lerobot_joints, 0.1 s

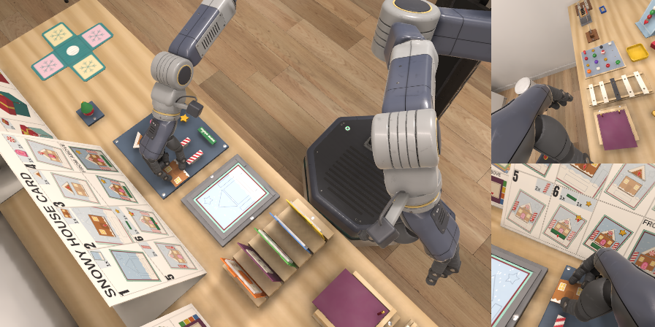R joints 52 68 -85 64 79 -43 18, 645 -279 34, 2 38 -92, 100 -7 0, 13, tips 15 27 125, 15 66 126, 7 44 74, -10 40 65, -21 39 60. L joints -46 95 68 69 -113 -97 76, 554 195 276, 19 -12 -98, 20 -97 16, 96, tips 15 12 123, 21 -106 124, 4 -106 125, -13 -107 122, -28 -104 102. Torso joints 561. Camera 812 142 922, -30 -32 -90, -68 73 -3
{"right_j1.pos": 52.4, "right_j2.pos": 67.5, "right_j3.pos": -85.5, "right_j4.pos": 63.8, "right_j5.pos": 79.1, "right_j6.pos": -42.7, "right_j7.pos": 17.7, "right_grip.pos": 13, "right_thumb_x.pos": 15.1, "right_thumb_y.pos": 26.7, "right_thumb_z.pos": 124.9, "right_index_x.pos": 15.0, "right_index_y.pos": 65.5, "right_index_z.pos": 126.4, "right_middle_x.pos": 6.5, "right_middle_y.pos": 43.6, "right_middle_z.pos": 73.8, "right_ring_x.pos": -9.6, "right_ring_y.pos": 40.0, "right_ring_z.pos": 65.4, "right_little_x.pos": -21.4, "right_little_y.pos": 39.2, "right_little_z.pos": 59.5, "left_j1.pos": -46.3, "left_j2.pos": 95.1, "left_j3.pos": 68.1, "left_j4.pos": 69.1, "left_j5.pos": -113.0, "left_j6.pos": -97.4, "left_j7.pos": 75.7, "left_grip.pos": 100, "left_thumb_x.pos": 15.0, "left_thumb_y.pos": 12.0, "left_thumb_z.pos": 123.1, "left_index_x.pos": 21.1, "left_index_y.pos": -105.7, "left_index_z.pos": 124.2, "left_middle_x.pos": 4.0, "left_middle_y.pos": -106.2, "left_middle_z.pos": 125.3, "left_ring_x.pos": -12.6, "left_ring_y.pos": -106.9, "left_ring_z.pos": 121.5, "left_little_x.pos": -28.2, "left_little_y.pos": -104.4, "left_little_z.pos": 102.2, "t1.pos": 561.0}

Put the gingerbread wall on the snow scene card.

{"right_j1.pos": 52.4, "right_j2.pos": 67.5, "right_j3.pos": -85.5, "right_j4.pos": 63.7, "right_j5.pos": 79.1, "right_j6.pos": -42.7, "right_j7.pos": 17.7, "right_grip.pos": 0, "right_thumb_x.pos": 16.2, "right_thumb_y.pos": 40.0, "right_thumb_z.pos": 120.9, "right_index_x.pos": 17.4, "right_index_y.pos": 50.9, "right_index_z.pos": 121.5, "right_middle_x.pos": 6.5, "right_middle_y.pos": 43.6, "right_middle_z.pos": 71.2, "right_ring_x.pos": -9.6, "right_ring_y.pos": 39.8, "right_ring_z.pos": 62.8, "right_little_x.pos": -20.4, "right_little_y.pos": 39.2, "right_little_z.pos": 56.9, "left_j1.pos": -46.3, "left_j2.pos": 95.1, "left_j3.pos": 68.1, "left_j4.pos": 69.1, "left_j5.pos": -113.0, "left_j6.pos": -97.4, "left_j7.pos": 75.7, "left_grip.pos": 100, "left_thumb_x.pos": 15.0, "left_thumb_y.pos": 12.0, "left_thumb_z.pos": 123.1, "left_index_x.pos": 21.1, "left_index_y.pos": -105.7, "left_index_z.pos": 124.2, "left_middle_x.pos": 4.0, "left_middle_y.pos": -106.2, "left_middle_z.pos": 125.3, "left_ring_x.pos": -12.6, "left_ring_y.pos": -106.9, "left_ring_z.pos": 121.5, "left_little_x.pos": -28.2, "left_little_y.pos": -104.4, "left_little_z.pos": 102.2, "t1.pos": 561.0}
